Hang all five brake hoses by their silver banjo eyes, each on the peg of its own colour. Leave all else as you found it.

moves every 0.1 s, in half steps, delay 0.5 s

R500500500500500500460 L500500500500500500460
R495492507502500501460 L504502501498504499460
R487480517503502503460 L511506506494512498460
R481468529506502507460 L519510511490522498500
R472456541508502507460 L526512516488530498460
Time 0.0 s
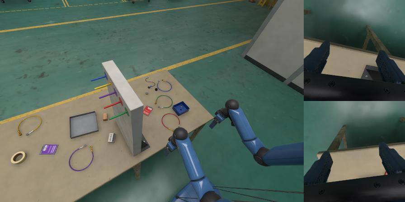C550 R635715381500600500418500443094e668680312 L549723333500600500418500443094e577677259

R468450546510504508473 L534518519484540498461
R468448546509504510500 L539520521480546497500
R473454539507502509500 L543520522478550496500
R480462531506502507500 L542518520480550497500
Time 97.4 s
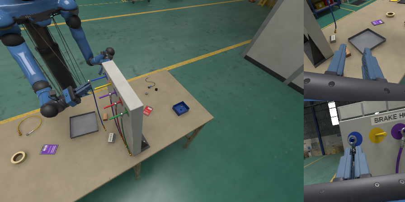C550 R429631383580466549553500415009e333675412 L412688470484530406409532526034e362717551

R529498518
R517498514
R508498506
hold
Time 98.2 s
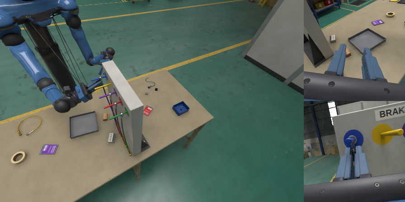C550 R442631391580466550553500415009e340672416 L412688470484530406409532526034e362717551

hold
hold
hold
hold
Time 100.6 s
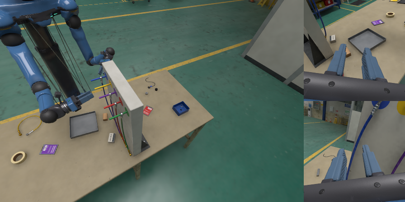C550 R422660388574500567558451435034e330676410 L412688470484530406409532526034e362717551

R450592473438470501500
R447586467440466501500
R442580464442464499500
R436576461443462500500
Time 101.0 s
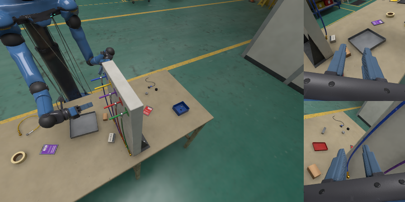C550 R414684385565533569563426475034e329674409 L412687470484530406409532526034e362717551

R431574458443460503500
R427566457446456503500
R423560456448454504500
R417556454449452505500
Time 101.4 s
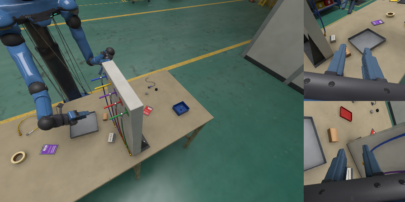C550 R403704378550563560562426526034e327676408 L412687470484530406409532526034e362717551

R410552456450450508500
R405546459453448511500
R398542464456446513500
R389538472459444516500
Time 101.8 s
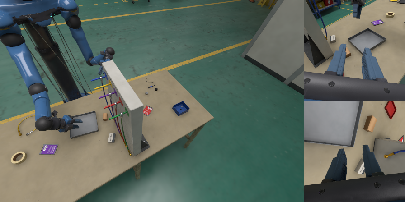C550 R387720369532585542547447571034e323682411 L412688470484530406409532526034e362717551

R381532482461444517500
R374526494467444519500
R371522507471444523500
R371520520476446524500
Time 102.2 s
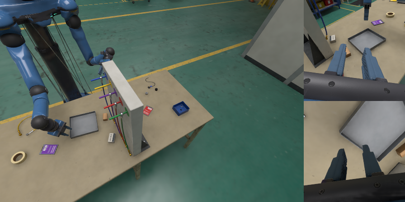C550 R367731359515597517516481597034e316692417 L412688470484530406409532526034e362717551

R375516531483448525500
R387512538488452524500
R401508543491458524500
R416506543495464519500
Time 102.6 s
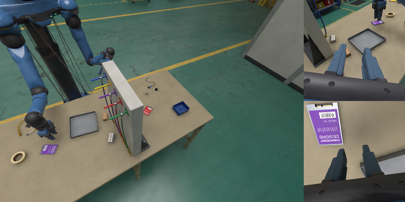C550 R340738356499600493474507596034e304705430 L412687470484530406409532526034e362717551

R433506539497470516500
R449506531500478513500
R462504525501484511500
R476502517501490508500
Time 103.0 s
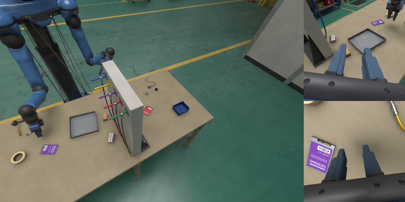C550 R313741363487597478439510578034e292714447 L412687470484530406409532526034e362717551

R487500510502494504500
R495500503
hold
R500500500
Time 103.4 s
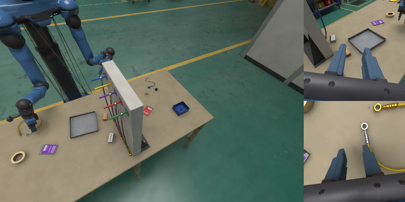C550 R299742371481595473423503564034e287717458 L412687470484530406409532526034e362717551

hold
R498500499
R491508495
R483516492499502502500
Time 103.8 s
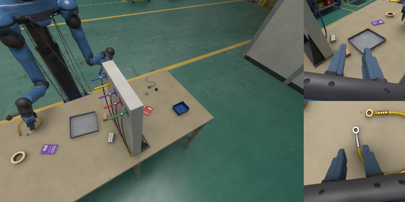C550 R297742373480594473421500561034e287717459 L412687470484530406409532526034e362717551

R480528489499504502500
R480536489
R487534494
R496528499
R500518500497502500500
R500510500
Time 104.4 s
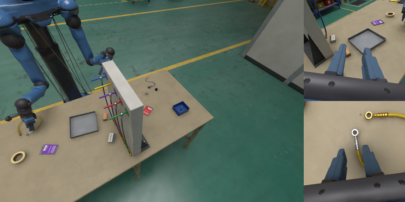C550 R294745372479594473421500562034e286717460 L412687470484530406409532526034e362717551

R500504500500500500500
hold
hold
R500498500500500500466
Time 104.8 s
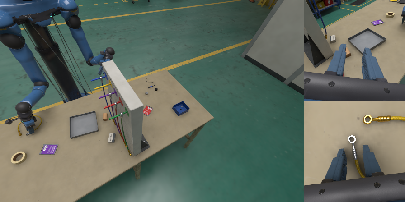C550 R292752370479594473422500562034e286717461 L412687470484530406409532526034e362717551

hold
hold
hold
hold
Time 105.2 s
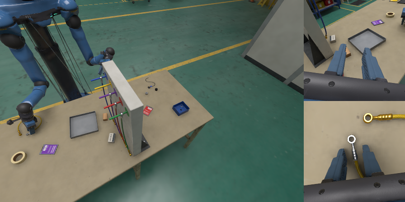C550 R292753370478594473422500563034e286717461 L412687470484530406409532526034e362717551

hold
hold
hold
R500484500
R501464498498500499500
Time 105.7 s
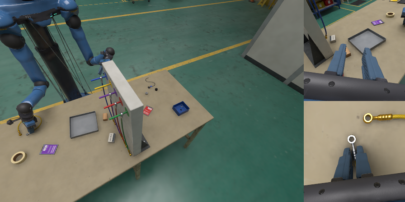C550 R292753370478594473422500563009e286717461 L412687470484530406409532526034e362717551

R506446489495504491500
R513434477491510480500
R520420462486514473500
R527406450481518467500
R532398444480522461500
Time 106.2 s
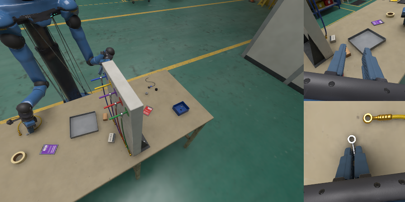C550 R292750370478594473422500563009e286717461 L412687470484530406409532526034e362717551

R539392439481524459500
R543390437486526460500
R544392435489526460500
R546394437493528458500
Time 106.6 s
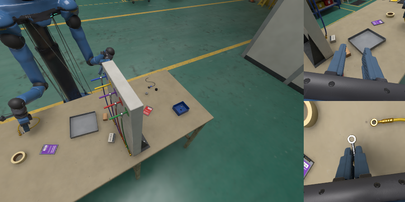C550 R296734364491593465429519568009e287716452 L412687470484530406409532526034e362717551

R550396438498528458500
R556398440503530458500
R560398441508532458500
R565402445515532456500
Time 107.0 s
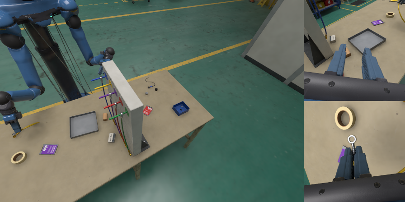C550 R305710350511588453453546575009e289710435 L412687470484530406409532526034e362717551

R570404448521532455500
R576408453529534457500
R582412458537534458500
R589420469543536460500
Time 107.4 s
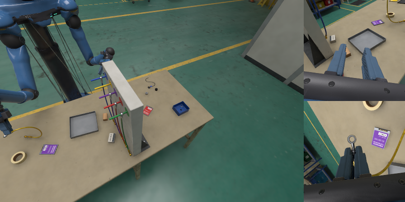C550 R316688337527581449488556582009e293698416 L412687470484530406409532526034e362717551

R590430480550536463500
R589442492555534467500
R586454502558534472500
R584466514561532475500
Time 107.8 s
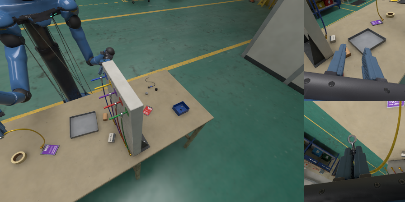C550 R333667325541580456526536589009e299679399 L412687470484530406409532526034e362717551

R581476521563530479500
R579484530564526485500
R575490537564526487500
R575494545566524489500
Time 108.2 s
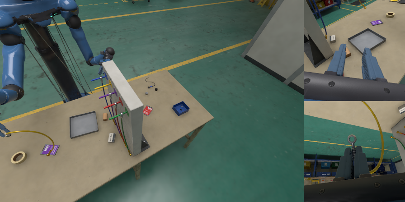C550 R352653321553581475554490584009e307659390 L412688470484530406409532526034e362717551

R572496548566522489500
R569496551566522491500
R565496553566520494500
R564494554566518494500
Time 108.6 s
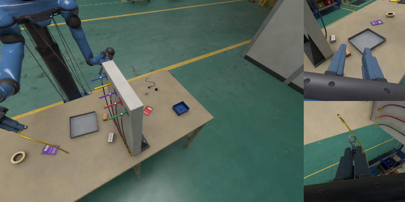C550 R370647327561579502566448554009e313645388 L412687470484530406409532526034e362717551

R565492553566518494500
R564490551566518494500
R562486550568516496500
R560482546568514496500
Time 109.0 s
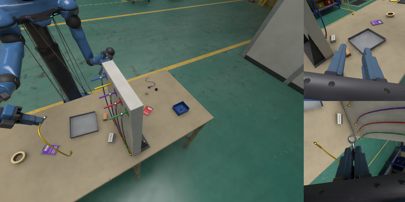C550 R386647338569567529568427509009e318639388 L412688470484530406409532526034e362717551

R562478545568512496500
R560476540568512496500
R558472536568512496500
R553470533568510496500
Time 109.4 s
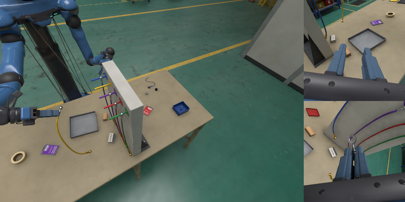C550 R401645349576544548563432463009e323641391 L412688470484530406409532526034e362717551

R553470530568508496500
R547472528564506497500
R541476523558504498500
R535480518551504497500
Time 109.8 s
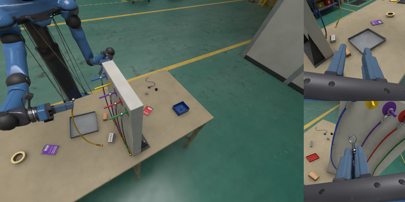C550 R414640359582514556556460428009e328647395 L412688470484530406409532526034e362717551

R527484514542504498500
R520490511532502498500
R514494508524502499500
R509496505516502500500
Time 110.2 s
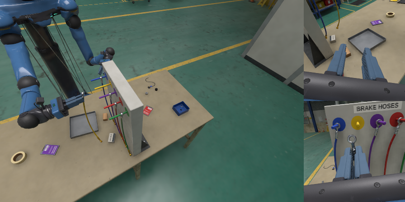C550 R426634365585485551552499414009e332657401 L412688470484530406409532526034e362717551

R506496502508500499500
hold
hold
hold
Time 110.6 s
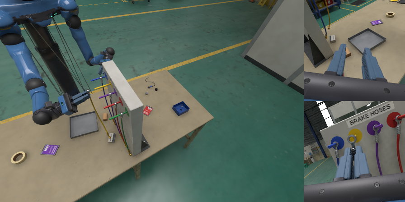C550 R431631368585470543550524417009e334664406 L412688470484530406409532526034e362717551

hold
hold
hold
hold
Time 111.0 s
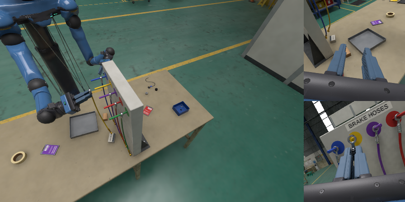C550 R433631368585468541550529418009e334665406 L412688470484530406409532526034e362717551

hold
hold
hold
hold
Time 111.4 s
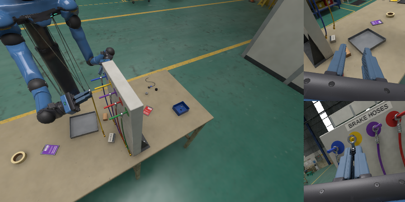C550 R432631368585468541550529418009e334665406 L412688470484530406409532526034e362717551

hold
hold
hold
hold
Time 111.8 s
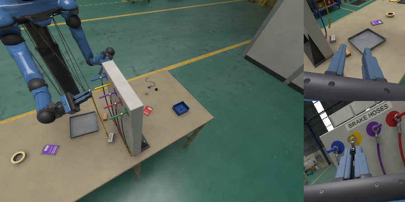C550 R433631368585468541550529418009e334665406 L412688470484530406409532526034e362717551

hold
hold
hold
hold
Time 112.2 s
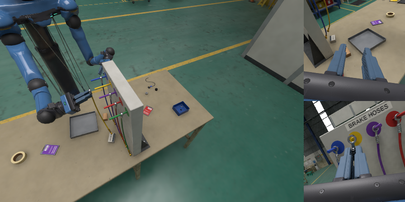C550 R433631368585468541550529418009e334665406 L412688470484530406409532526034e362717551

hold
hold
hold
hold
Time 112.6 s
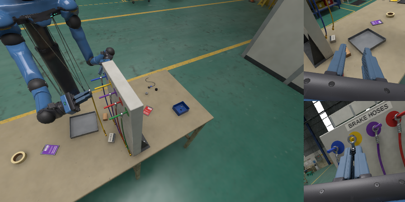C550 R432631368585468541550529418009e334665406 L412688470484530406409532526034e362717551

hold
hold
hold
hold
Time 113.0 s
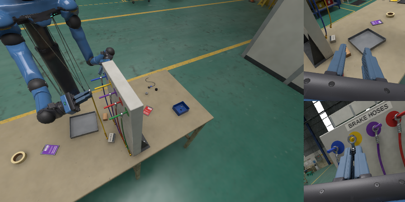C550 R433631368585468541550529418009e334665406 L412688470484530406409532526034e362717551

hold
hold
hold
hold
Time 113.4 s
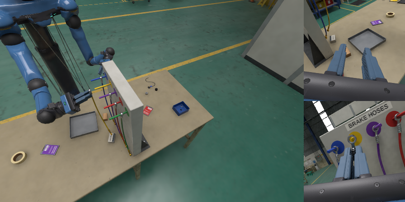C550 R433631368585468541550529418009e334665406 L412688470484530406409532526034e362717551

hold
hold
R506498505
R514496508498500499500
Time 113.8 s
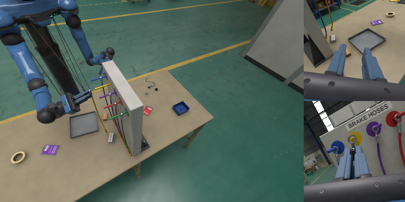C550 R432631368585468541550529418009e334665406 L412688470484530406409532526034e362717551

R518498512
R520498513
R518498512
R520498511
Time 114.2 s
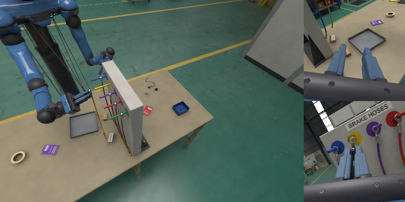C550 R433631368585468541550529418009e334665406 L412688470484530406409532526034e362717551

R527498517
R534498522
R540498524
R540498524
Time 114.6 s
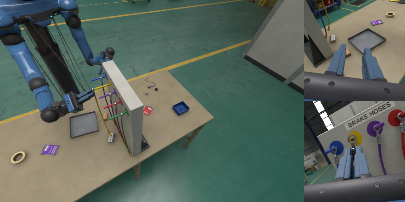C550 R437630371585468541550528418009e337663407 L412688470484530406409532526034e362717551

R531498519
R520498513
hold
hold
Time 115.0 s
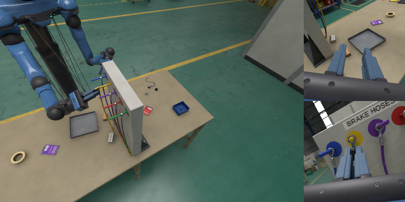C550 R443631374585468541550528418009e341660409 L412687470484530406409532526034e362717551

hold
hold
R500500500500502497517
hold
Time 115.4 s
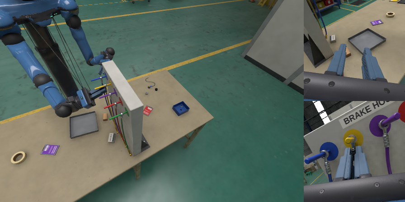C550 R450631379585468541550528418009e343658411 L412688470484530406409532526034e362717551

R499498502500500500500
hold
hold
hold
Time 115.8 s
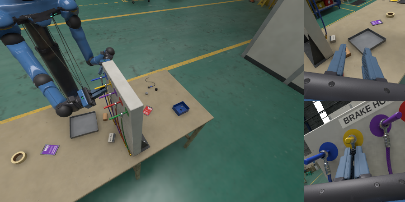C550 R449631378585468541550528418009e343659411 L412688470484530406409532526034e362717551

hold
hold
hold
R488500493
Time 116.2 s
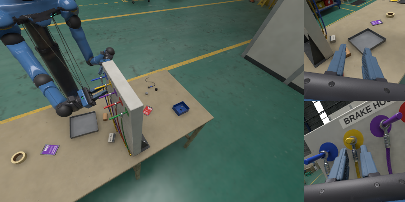C550 R449630378585467541550528418026e343659411 L412687470484530406409532526034e362717551

R474500484
R456498475
R443500469500500500508
R428504468500498500500
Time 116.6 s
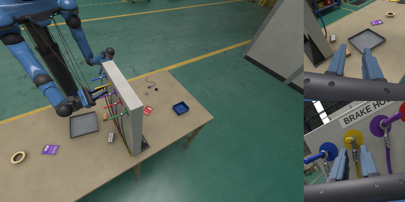C550 R449630378585467541550528418026e343659411 L412688470484530406409532526034e362717551

R415508475500496500500
R401512482500496500500
R395516490
R399516495
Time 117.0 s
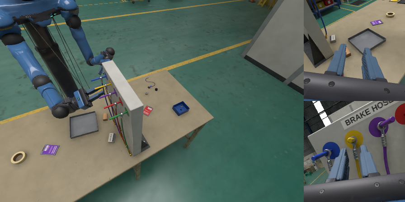C550 R442630374585467540550528418026e338663409 L412688470484530406409532526034e362717551

R409516498
R422514501
R433512503501500498500
R449510503500502497500
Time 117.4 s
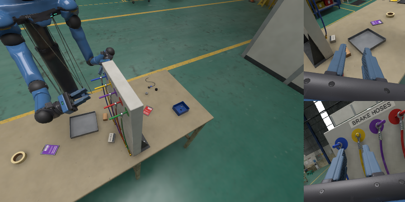C550 R423633369585468542551528418034e327675408 L412688470484530406409532526034e362717551

R463506501
R476502501500500500500
R486502502
R493500499
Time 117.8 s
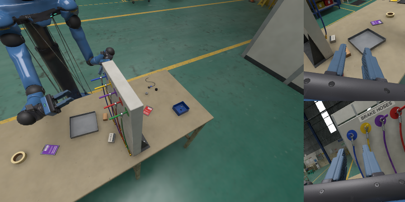C550 R403636368585468542551528418034e316685410 L412687470484530406409532526034e362717551

R497498500
hold
hold
hold
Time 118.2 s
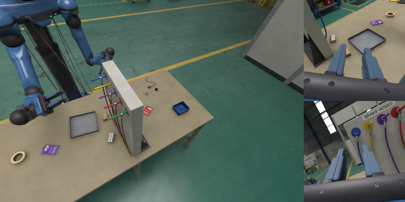C550 R396638369585467541550528418034e313688411 L412687470484530406409532526034e362717551

hold
hold
R500500500
hold
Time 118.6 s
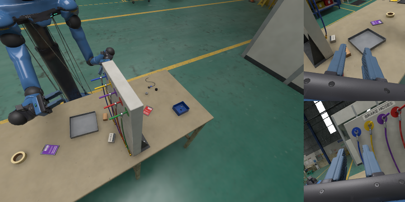C550 R395638369585467541550528418034e313688411 L412687470484530406409532526034e362717551

hold
hold
hold
hold
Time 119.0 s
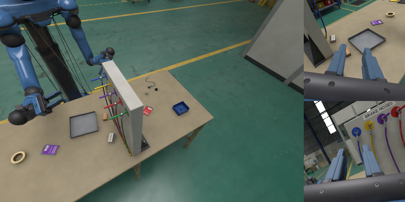C550 R396638369585467541550528418034e313688411 L412687470484530406409532526034e362717551

hold
hold
hold
hold
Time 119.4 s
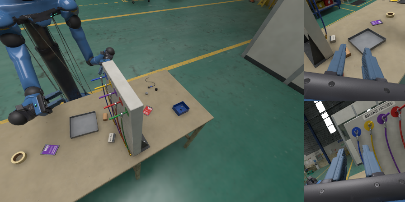C550 R396638369585467541550528418034e313688411 L412687470484530406409532526034e362717551

hold
hold
hold
hold
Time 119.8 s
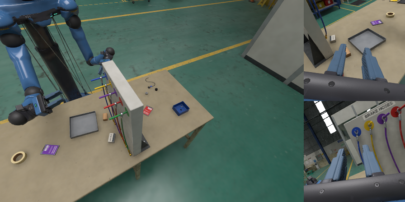C550 R396638369585467541550528418034e313688411 L412687470484530406409532526034e362717551

hold
hold
hold
hold
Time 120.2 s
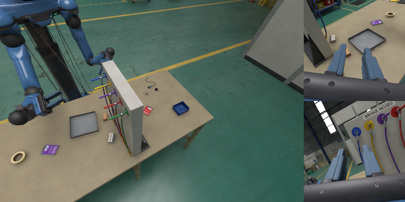C550 R396638369585467541550528418034e313688411 L412687470484530406409532526034e362717551

hold
hold
hold
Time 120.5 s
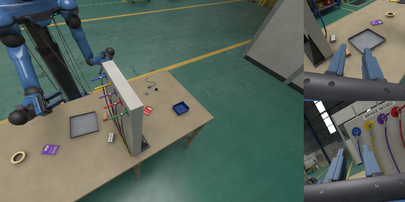C550 R396638369585467541550528418034e313688411 L412687470484530406409532526034e362717551

hold
hold
hold
hold
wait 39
done
